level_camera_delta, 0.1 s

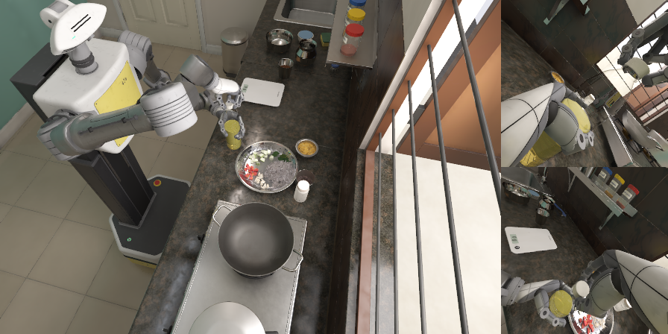R -75 843 857, 0 100 -1, 95 0 31, 25, tips 15 30 134, 26 75 136, 6 68 135, -11 46 60. L -71 977 824, 2 9 -100, -100 -1 -2, 39, tips 15 -28 132, 26 -98 138, 7 -69 136, -11 -79 131. Camera 1094, 1 83 56, 100 -1 0

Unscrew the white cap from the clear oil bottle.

R500500501500500500502t500498499i500502500m500503500r500500500 L500504499501501500485t497479495i499508501m499509497r500496500
